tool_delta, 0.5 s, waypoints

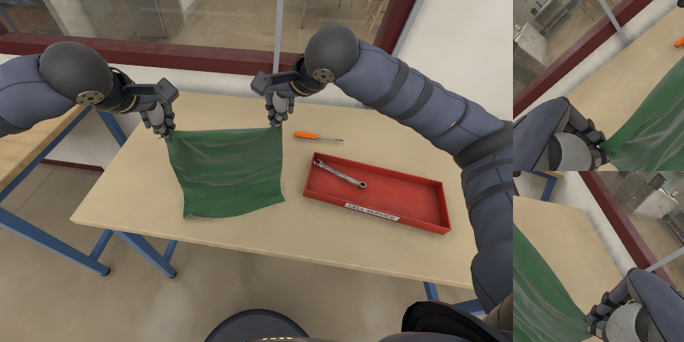R 43 345 419, 0 100 3, -46 -3 89, 0, tips 14 40 125, 21 48 125, 5 50 125, -13 47 121, -27 49 109. L -196 344 380, -1 100 3, -14 3 -99, 0, tips 14 -40 125, 20 -52 126, 3 -50 126, -12 -47 121, -28 -49 110. Base. Camera 586, 0 79 62, 100 0 0

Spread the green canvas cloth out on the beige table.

R492527524499500507501t504522491i499489495m500495498r500500500l500501500 L491474525501500493500t503480493i500513495m501505497l500500500
